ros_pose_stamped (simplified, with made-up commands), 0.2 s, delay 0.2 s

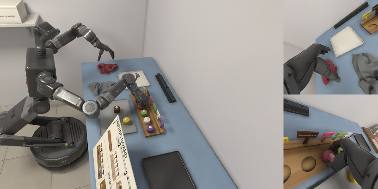R 635 -434 866, 0 0 -100, 62 -79 0, 35, tips 15 22 124, 24 72 125, 6 72 125, -10 41 61, -21 40 55. L 504 -9 1021, 0 0 -100, -100 0 0, 96, tips 15 12 123, 21 -106 124, 4 -106 125, -13 -107 122, -28 -104 102. Base. Camera 209 -1259 1770, 34 67 -66, 91 -40 7
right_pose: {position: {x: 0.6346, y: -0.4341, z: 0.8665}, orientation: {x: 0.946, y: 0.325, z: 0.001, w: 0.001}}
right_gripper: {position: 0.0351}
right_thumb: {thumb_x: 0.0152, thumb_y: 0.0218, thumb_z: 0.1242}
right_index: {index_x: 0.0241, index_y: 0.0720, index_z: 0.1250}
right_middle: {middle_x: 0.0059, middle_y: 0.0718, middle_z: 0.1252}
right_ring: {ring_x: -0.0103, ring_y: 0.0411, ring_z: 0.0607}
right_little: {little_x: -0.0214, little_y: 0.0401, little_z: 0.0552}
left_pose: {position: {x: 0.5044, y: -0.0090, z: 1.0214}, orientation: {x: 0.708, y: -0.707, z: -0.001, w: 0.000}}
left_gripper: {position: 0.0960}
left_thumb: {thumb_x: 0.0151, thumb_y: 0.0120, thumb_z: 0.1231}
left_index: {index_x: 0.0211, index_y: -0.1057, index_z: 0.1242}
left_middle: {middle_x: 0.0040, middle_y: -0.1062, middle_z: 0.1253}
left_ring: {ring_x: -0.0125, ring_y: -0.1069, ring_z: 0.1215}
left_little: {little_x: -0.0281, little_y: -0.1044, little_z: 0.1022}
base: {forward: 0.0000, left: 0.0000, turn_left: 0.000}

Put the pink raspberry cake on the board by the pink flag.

right_pose: {position: {x: 0.6339, y: -0.4340, z: 0.8638}, orientation: {x: 0.945, y: 0.326, z: 0.001, w: 0.001}}
right_gripper: {position: 0.0203}
right_thumb: {thumb_x: 0.0142, thumb_y: 0.0248, thumb_z: 0.1242}
right_index: {index_x: 0.0238, index_y: 0.0697, index_z: 0.1245}
right_middle: {middle_x: 0.0059, middle_y: 0.0705, middle_z: 0.1242}
right_ring: {ring_x: -0.0105, ring_y: 0.0414, ring_z: 0.0604}
right_little: {little_x: -0.0210, little_y: 0.0401, little_z: 0.0552}
left_pose: {position: {x: 0.5042, y: -0.0090, z: 1.0214}, orientation: {x: 0.707, y: -0.707, z: -0.001, w: 0.000}}
base: {forward: -0.0001, left: 0.0000, turn_left: 0.000}
